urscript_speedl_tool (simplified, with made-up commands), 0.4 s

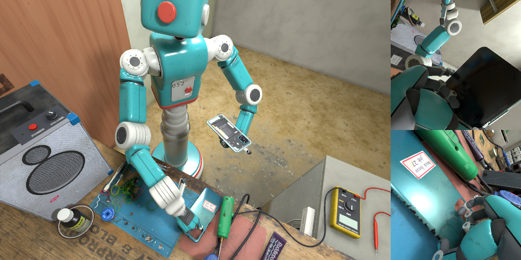R 24 637 117, -4 100 -4, 83 1 -56, 22, tips 11 9 72, 10 52 72, 4 29 44, -6 26 40, -14 26 36. L 162 553 375, 2 -100 -7, 84 -2 54, 49, tips 10 10 79, 14 -72 81, 4 -25 69, -7 -25 69, -17 -62 71. Camera 651, 6 81 58, 100 -7 0

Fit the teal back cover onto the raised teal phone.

right: speedl(in_tool([0.025, -0.038, -0.002, 0.00, -0.01, -0.10]), a=5)
right: rq_move(224)
right: set_thumb([0.000, 0.000, 0.000])
right: set_index([0.000, 0.000, 0.000])
right: set_middle([0.000, 0.000, 0.000])
right: set_ring([0.000, 0.000, 0.000])
right: set_little([0.000, 0.000, 0.000])
left: speedl(in_tool([0.000, 0.000, 0.000, 0.00, 0.00, 0.00]), a=5)
left: rq_move(120)
left: set_thumb([0.000, 0.000, 0.000])
left: set_index([0.000, 0.000, 0.000])
left: set_middle([0.000, 0.000, 0.000])
left: set_ring([0.000, 0.000, 0.000])
left: set_little([0.000, 0.000, 0.000])
